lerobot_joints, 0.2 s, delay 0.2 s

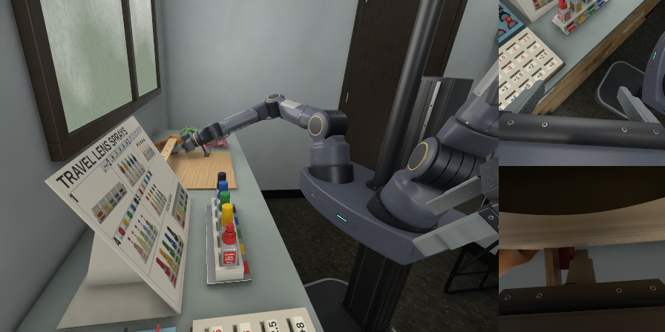R joints 84 67 64 79 30 -8 71, 573 -627 27, 87 -24 -43, 26 97 0, 0. L joints 49 -3 8 106 21 74 -112, 337 350 234, 27 -52 -81, -89 -46 0, 110. Torso joints 528. Base. Camera 678 508 410, -38 -85 -37, -92 39 6
{"right_j1.pos": 83.8, "right_j2.pos": 67.1, "right_j3.pos": 63.8, "right_j4.pos": 79.2, "right_j5.pos": 30.2, "right_j6.pos": -7.7, "right_j7.pos": 70.9, "right_grip.pos": 0, "left_j1.pos": 49.4, "left_j2.pos": -3.2, "left_j3.pos": 8.1, "left_j4.pos": 106.4, "left_j5.pos": 21.1, "left_j6.pos": 74.1, "left_j7.pos": -112.2, "left_grip.pos": 100, "t1.pos": 528.4, "forward.pos": 0.0, "left.pos": 0.0, "turn_left.pos": 0.0}

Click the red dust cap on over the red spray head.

{"right_j1.pos": 87.9, "right_j2.pos": 67.6, "right_j3.pos": 66.5, "right_j4.pos": 83.7, "right_j5.pos": 28.4, "right_j6.pos": -9.2, "right_j7.pos": 70.4, "right_grip.pos": 0, "left_j1.pos": 49.4, "left_j2.pos": -3.2, "left_j3.pos": 8.1, "left_j4.pos": 106.4, "left_j5.pos": 21.1, "left_j6.pos": 74.1, "left_j7.pos": -112.2, "left_grip.pos": 100, "t1.pos": 528.4, "forward.pos": 0.2, "left.pos": -0.1, "turn_left.pos": 0.0}
